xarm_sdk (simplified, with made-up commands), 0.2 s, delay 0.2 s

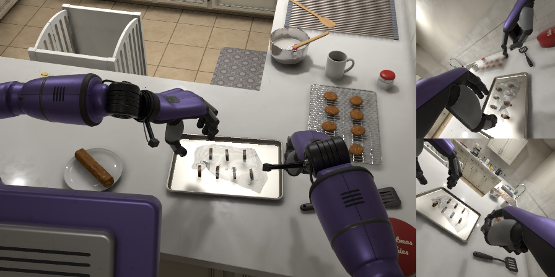R 846 246 170, 3 4 -100, 64 76 5, 0, tips 57 137 166, 51 192 212, 10 70 112, -17 66 103, -38 65 96. L 678 545 169, 20 1 -98, -98 -3 -20, 77, tips 26 -31 218, 37 -134 219, 7 -134 219, -22 -134 213, -49 -138 191. Camera 129 -352 1282, 38 58 -72, 83 -55 0
right.set_servo_cartesian([845.7, 246.4, 170.0, 177.1, 0.1, 139.9])
right.set_gripper_position(0)
right.move_thumb(57.5, 136.7, 165.5)
right.move_index(50.7, 191.8, 212.1)
right.move_middle(9.8, 70.1, 111.9)
right.move_ring(-17.0, 66.1, 102.9)
right.move_little(-38.2, 65.4, 95.6)
left.set_servo_cartesian([677.9, 545.2, 168.5, -168.3, 0.0, -88.1])
left.set_gripper_position(388)
left.move_thumb(26.4, -30.9, 217.5)
left.move_index(36.8, -133.7, 219.3)
left.move_middle(6.8, -133.8, 219.5)
left.move_ring(-22.1, -134.3, 213.0)
left.move_little(-48.6, -138.1, 191.5)

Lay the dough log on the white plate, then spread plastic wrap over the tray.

right.set_servo_cartesian([845.5, 246.7, 170.6, 176.9, 0.1, 139.9])
right.move_thumb(57.5, 136.9, 165.6)
right.move_middle(9.8, 70.1, 111.8)
right.move_ring(-17.3, 65.5, 103.2)
right.move_little(-37.6, 65.5, 95.9)
left.set_servo_cartesian([628.9, 557.5, 231.1, -160.1, -0.2, -90.6])
left.set_gripper_position(404)
left.move_thumb(26.5, -28.8, 217.5)
left.move_index(36.7, -135.1, 219.2)
left.move_middle(6.8, -135.2, 219.4)
left.move_ring(-22.0, -135.7, 212.9)
left.move_little(-48.5, -139.4, 191.4)
